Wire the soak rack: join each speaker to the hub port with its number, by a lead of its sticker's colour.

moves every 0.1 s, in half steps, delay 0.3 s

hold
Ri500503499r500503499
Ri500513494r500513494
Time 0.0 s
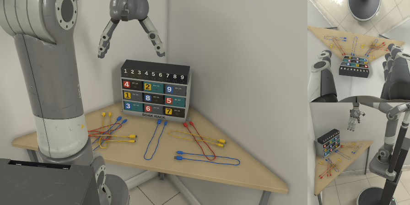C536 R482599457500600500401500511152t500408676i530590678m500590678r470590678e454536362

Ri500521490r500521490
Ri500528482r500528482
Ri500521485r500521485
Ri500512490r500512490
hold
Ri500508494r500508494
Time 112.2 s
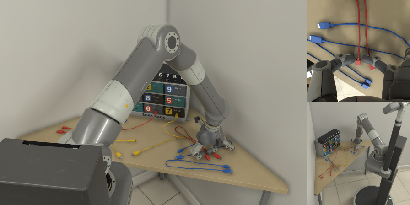C536 R556735475496599509588499547015t500479658i530625657m500518661r470625657e503588444

Rt500504500m500494500
Rt500499499m500498498
Rt500501498i500497503m500496496r500498501
Rt500502497i500493506m500494495r500493506
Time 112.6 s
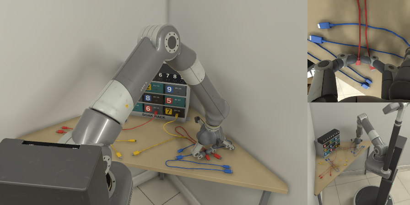C536 R556735475496599509588499547005t500484658i530625657m500512661r470625657e503588444

Ri500493506r500492507
R500494500t500504498i500492506r500492506
R500488500i500492506r500492506
R500478500i500492506r500492506
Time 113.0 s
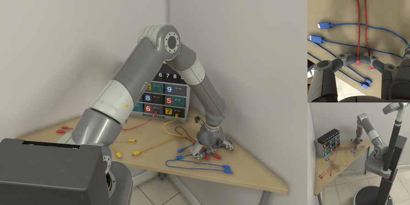C536 R556735475496599509588499547005t500483658i530621660m500512660r470621660e503588444

R500470500i500492505r500492505
R500466500i500492505r500492505
R499470498i500492505
R500480500i500492505r500494504
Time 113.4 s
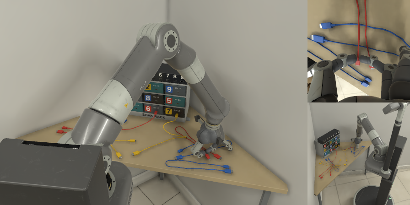C536 R556732475496599509588499547005t500483658i530612667m500512660r470612667e502585443

Ri500492505r500494503
R500500500
hold
R500498500t500506497i500501499m500491496r500499500
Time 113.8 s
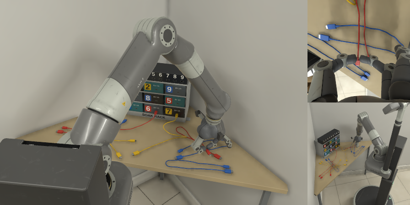C536 R556726475496599510588499547005t500483658i530603673m500512660r470604672e500582442

R496488502500494496500t500513492i500504497m500480488r500502498
R491478505503484489500t500520487m500470478r500502499
R484476508509472484500t500523484i500499500m500466473r500499500e480462484
R479478511511460478500t500524483i500496502m500465472r500497502e488456470
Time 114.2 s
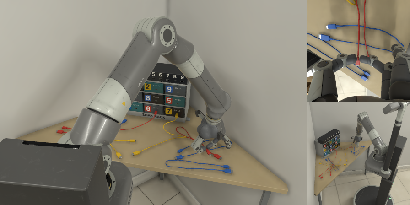C536 R556726475496599509588499547005t500483658i530599675m500512660r470599674e500582442

R473482517515448476500i500495503r500495502e509454450
R471484518517440477500i500496502r500496502e536458431
R467484520515434481500i500497501e551470425
R465482523511428487500e552482432
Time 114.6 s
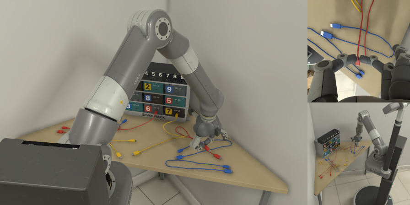C536 R552721477507598517572483567005t500483659i530599674m500511661r470599674e498572435

R460482528505422493500
R460484531497420495500
R462486534493422495500
R460486535490422494500
